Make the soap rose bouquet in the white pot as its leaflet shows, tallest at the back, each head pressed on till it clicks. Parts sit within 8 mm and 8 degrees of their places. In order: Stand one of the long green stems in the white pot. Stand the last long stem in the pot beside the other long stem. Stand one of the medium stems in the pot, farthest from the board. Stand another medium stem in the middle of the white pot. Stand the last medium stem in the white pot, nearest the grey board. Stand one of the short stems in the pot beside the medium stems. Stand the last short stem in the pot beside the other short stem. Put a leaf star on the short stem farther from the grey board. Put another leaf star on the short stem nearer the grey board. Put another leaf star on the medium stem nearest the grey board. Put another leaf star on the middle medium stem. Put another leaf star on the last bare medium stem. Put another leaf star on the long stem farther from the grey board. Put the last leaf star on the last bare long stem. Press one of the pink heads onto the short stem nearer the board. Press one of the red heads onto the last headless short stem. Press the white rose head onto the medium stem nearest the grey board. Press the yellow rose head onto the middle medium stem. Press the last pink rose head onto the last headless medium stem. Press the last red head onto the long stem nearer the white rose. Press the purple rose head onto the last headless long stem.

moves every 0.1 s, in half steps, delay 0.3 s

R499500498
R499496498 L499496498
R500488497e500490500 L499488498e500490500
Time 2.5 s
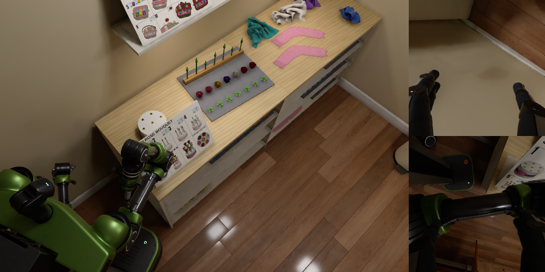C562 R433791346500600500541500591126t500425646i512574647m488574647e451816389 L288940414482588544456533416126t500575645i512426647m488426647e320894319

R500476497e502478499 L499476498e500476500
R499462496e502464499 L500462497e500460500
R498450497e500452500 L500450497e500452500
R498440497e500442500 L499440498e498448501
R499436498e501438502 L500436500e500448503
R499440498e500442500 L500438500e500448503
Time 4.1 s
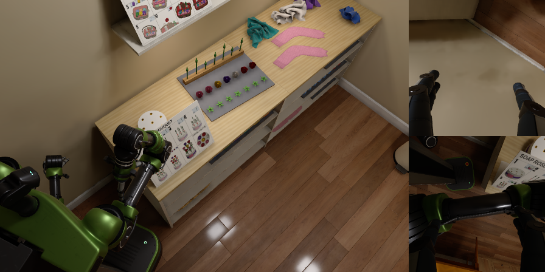C562 R433763346500600499541501591126t500425646i512574647m488574647e451787389 L288911414482588544456533416126t500575645i512426647m488426647e320866319

R498448497e500450500 L500448497e500448500
R498448497e500450500 L499448498e500448500
R499446498e500448500 L499446498e500448500
R500448497e500450500 L499448498e500448500
R500452497e500454500 L499452498e500448500
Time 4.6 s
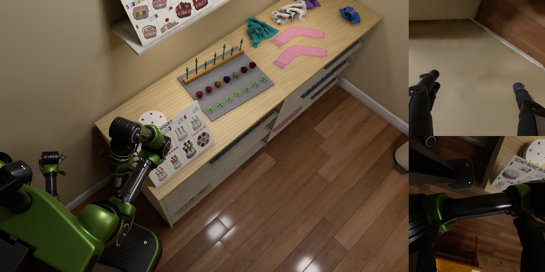C562 R433753346500600499541501591126t500425646i512574647m488574647e451778389 L288901414482588544456533416126t500575645i512426647m488426647e320857319

R500460497e500464497 L499460498e500448500
R499472498 L499472498e500460500
hold
hold
hold
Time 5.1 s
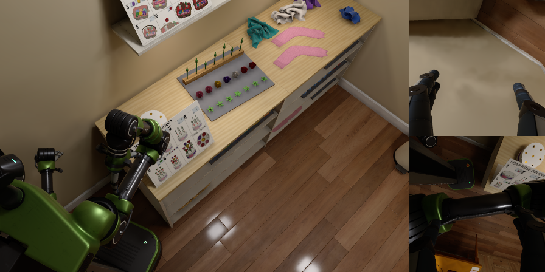C562 R433742346500600499541501591126t500425646i512574647m488574647e451767389 L288891414482588544456533416126t500575645i512426647m488426647e320846319

R500498497t500501500i500499500m500499500
R505500494494496499500t500509500i500491500m500491500
R510506490487492499500t500512500i500488500m500488500
R517514490477488499500t500511500i500489500m500489500
R526522491469484498500t500510499i500490499m500490499
R531528492462480498500t500511500i500489500m500489500
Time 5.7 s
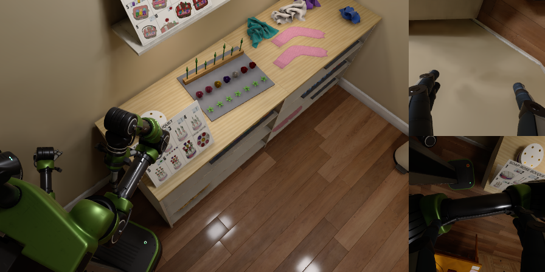C562 R433741346500600498540502592121t500430646i512568647m488568647e450767389 L288889414482588544456533416126t500575645i512426647m488426647e320843319

R536530492460478499500t500511500i500489500m500489500
R539530492457478499500t500512500i500488500m500488500
R540530491457478499500t500511500i500489500m500489500
R543530491457476499500t500511500i500489500m500489500
R546530492458476500500t500503500i500497500m500497500
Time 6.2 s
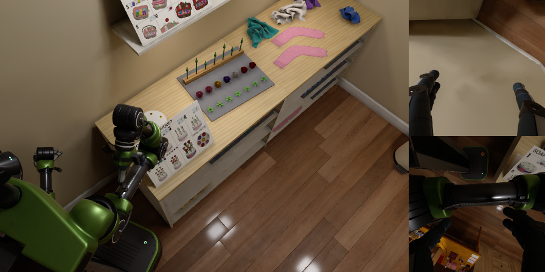C562 R440746344502596474528525593086t500447646i512551647m488551647e447784386 L288889414482588544456533416126t500575645i512426647m488426647e320843319

R547528494458476500500t500511498i500491499m500491499
R547528494458476500500t500502500i500499500m500499500
R550528494460476499500t500510499i500492499m500492499
R551528496460476499500t500499500i500501500m500501500
R553528494458476500500t500498500
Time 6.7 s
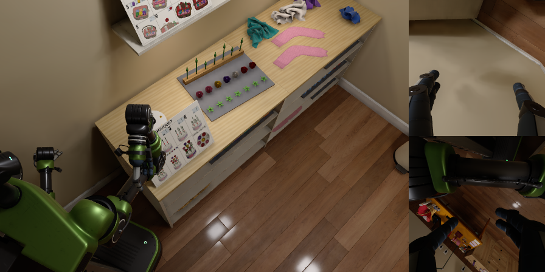C562 R449752342509584446512553584060t500461645i512539646m488539646e443802378 L288889414482588544456533416126t500575645i512426647m488426647e320843319

R555530495458474500500i500502500m500502500
R558530495458474500500
R559532497458474500500
R559532497460474502500
R562534497458474503500
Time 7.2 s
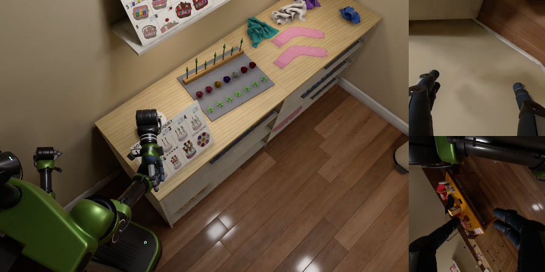C562 R461758341521563426498576565059t500461645i512538646m488538646e439819366 L288889414482588544456533416126t500575645i512426647m488426647e320843319

R564534496461474503500
R565536498461474503500
R566538497461474503500
R568540496459472505500
R571542493460472506500
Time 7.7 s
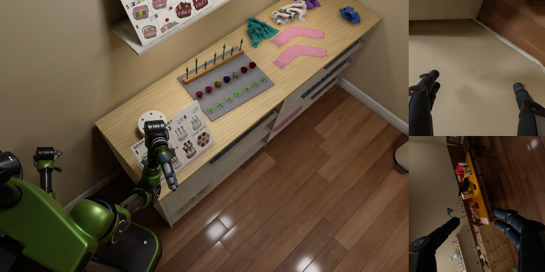C562 R473764341533541415488591540060t500461645i512538646m488538646e436830353 L288889414482588544456533416126t500575645i512426647m488426647e320843319

R573544492461472508500
R573548492463472510500
R575550491463470510500
R575554488463470510500
R576556485465468510500
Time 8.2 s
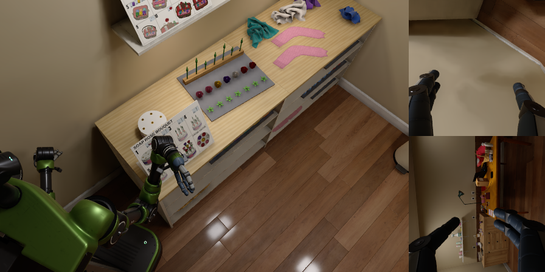C562 R491773340550516415478597505060t500461645i512538646m488538646e430842330 L288889414482588544456533416126t500575645i512426647m488426647e320843319

R573558482467468512500
R574558479468466513500
R571560476466466514500
R569562476467466516500
R566562475470464517500
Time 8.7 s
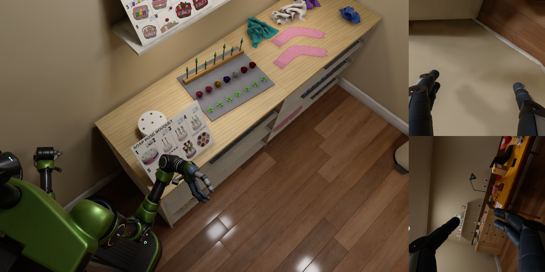C562 R506784338566500425473594477060t500461645i512538646m488538646e424846315 L288889414482588544456533416126t500575645i512426647m488426647e320843319

R563562475473464517500
R557560474474464519500
R551558476474464519500
R544554476474462519500
R539554479475462520500
